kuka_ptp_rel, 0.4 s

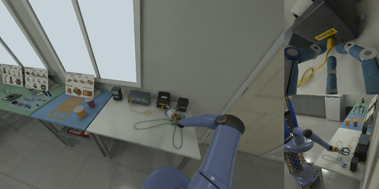R joints 33 65 37 103 -29 -37 142, 725 59 79, 86 36 -35, -20 -38 -90, 19, tips 0 -18 145, 15 8 145, -14 9 145. Torso joints 542. Base. Camera 24 168 780, 77 16 -62, 20 -98 0

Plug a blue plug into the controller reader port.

PTP_REL {A1 -8.21, A2 -8.54, A3 -8.86, A4 5.66, A5 15.20, A6 -5.35, A7 -14.36}
GRIP(21.9)
SET_thumb({thumb_x 0.0, thumb_y -7.7, thumb_z 3.7})
SET_index({index_x 11.6, index_y 6.4, index_z 6.1})
SET_middle({middle_x -11.6, middle_y 6.4, middle_z 6.0})
